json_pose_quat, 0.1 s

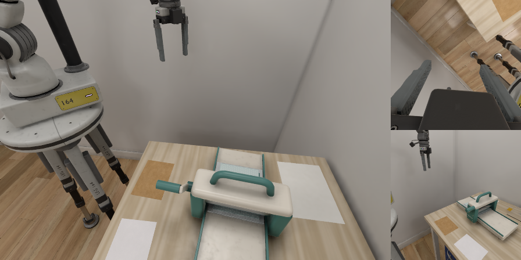R 215 416 334, 0 0 -100, 0 -100 0, 80. Camera 782 88 550, -61 45 -65, 60 80 -1
{"arm": {"position": [0.215, 0.416, 0.334], "rotation": [0.000, -1.000, 0.000, 0.000], "gripper": 0.080}}

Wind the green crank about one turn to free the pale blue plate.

{"arm": {"gripper": 0.070}}
